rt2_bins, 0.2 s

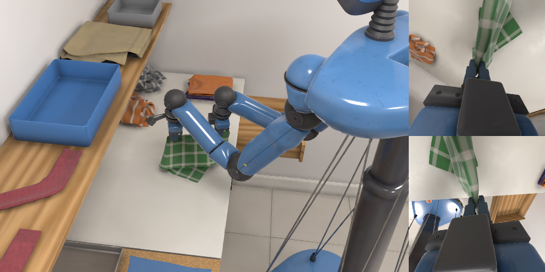R 510 120 931, 27 -17 -95, 79 -52 32, 11. L 604 261 932, 27 -18 -95, -79 52 -32, 11. Base. Camera -553 1180 2083, 58 -54 -62, -67 -74 2

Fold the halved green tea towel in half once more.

0 134 126 122 129 129 128 240 133 127 122 129 129 128 237 128 128 128
